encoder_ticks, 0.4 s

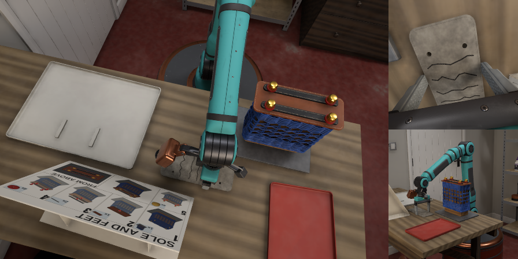R joints 3 -1 119 0 62 98, 604 -25 14, 0 0 -100, 98 -17 0, 95. Base. Camera 823 -96 826, -41 2 -91, -6 100 5
2077,2037,3399,2046,2754,3158,95,0,0,2048

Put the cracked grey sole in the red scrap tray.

2066,2027,3364,2046,2800,3169,85,0,0,2048
